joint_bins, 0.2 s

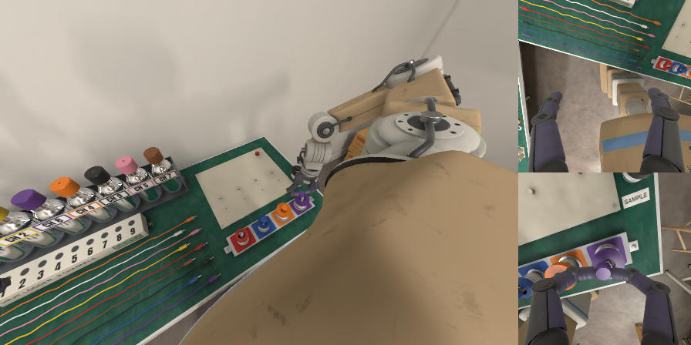R joints 79 87 -118 127 -57 -23 -109, 176 -445 80, 0 0 -100, -61 -79 0, 17, tips 0 -19 129, 0 15 130. L joints 142 25 -98 114 -84 48 -92, 294 182 448, 0 0 -100, 0 -100 0, 126, tips 0 75 146, 0 -74 147. Torso joints 554. Base. Head -49 51. Camera 66 -60 662, 41 -48 -77, -76 -65 0

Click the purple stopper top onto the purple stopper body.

123 129 125 127 135 125 123 5 128 128 128 128 128 128 128 128 128 128 128 128 128 255 128 128 128 128 128 128 128 128 128 128 128 128
